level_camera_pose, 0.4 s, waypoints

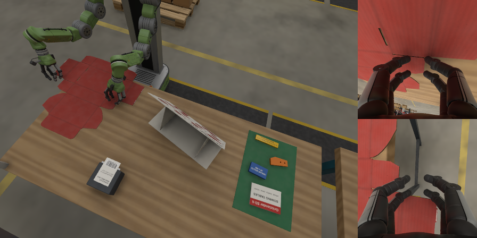R -768 902 740, 4 91 -42, -94 18 30, 27, tips 18 -22 146, 18 22 147, -18 22 147, -18 -22 146. L -354 890 573, -31 91 -28, 89 17 -43, 28, tips 19 22 146, 18 -22 147, -18 -22 147, -18 22 147. Base. Camera 1716, 4 89 45, 100 -4 0
R308725435504591458406518530027t500500500i500500500m500500500r500500500 L412722393469591472589517457028t500500500i500500500m500500500r500500500 B500500500

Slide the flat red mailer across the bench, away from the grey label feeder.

R308726435t500500501r500500501 L411723393469591472589517457029t501501500 B493500500
